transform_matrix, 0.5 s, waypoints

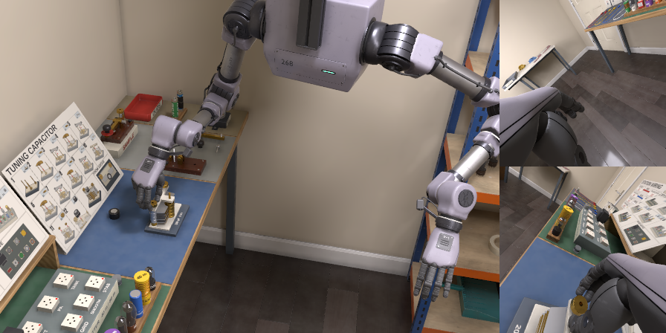R 370 -346 104, 0 -1 -100, 100 -5 0, 28, tips 15 25 124, 22 68 125, 5 68 125, -11 41 61, -27 37 56. L 328 449 126, 0 0 -100, -100 0 0, 96, tips 15 12 123, 26 -105 124, 5 -106 125, -16 -106 122, -40 -102 103. Base. Camera 1492 469 1158, -76 -34 -56, -43 90 4
right matrix: 0.047 0.999 -0.005 0.370 0.999 -0.047 -0.010 -0.346 -0.010 -0.004 -1.000 0.104; gripper: 0.028; thumb: 0.015 0.025 0.124; index: 0.022 0.068 0.125; middle: 0.005 0.068 0.125; ring: -0.011 0.041 0.061; little: -0.027 0.037 0.056
left matrix: -0.001 -1.000 -0.001 0.328 -1.000 0.001 -0.001 0.449 0.001 0.001 -1.000 0.126; gripper: 0.096; thumb: 0.015 0.012 0.123; index: 0.026 -0.105 0.124; middle: 0.005 -0.106 0.125; ring: -0.016 -0.106 0.122; little: -0.040 -0.102 0.103
base: 0.000 0.000 0.000

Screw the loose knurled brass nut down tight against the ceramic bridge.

right matrix: -0.883 0.469 -0.001 0.369 0.469 0.883 -0.004 -0.348 -0.001 -0.004 -1.000 0.105; gripper: 0.030; thumb: 0.015 0.024 0.124; middle: 0.005 0.069 0.126; ring: -0.011 0.040 0.066; little: -0.027 0.037 0.060
left matrix: 0.000 -1.000 0.000 0.328 -1.000 0.000 0.000 0.449 0.000 0.000 -1.000 0.126
base: 0.000 0.000 0.001
